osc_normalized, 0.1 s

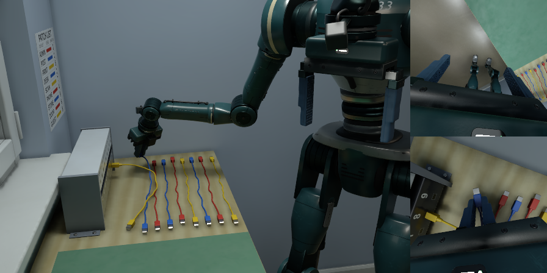R 208 -722 66, -4 -49 -87, -100 8 0, 14. L 524 181 426, 0 0 -100, 0 -100 0, 110. Base. Camera 1074 430 615, -68 -65 -33, -68 73 -4

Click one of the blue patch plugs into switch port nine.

[0.019, -0.005, 0.024, 0.000, 0.001, 0.114, 1.00, 0.000, 0.000, 0.000, 0.000, 0.000, 0.000, -1.00, 0.000, 0.000, 0.000]
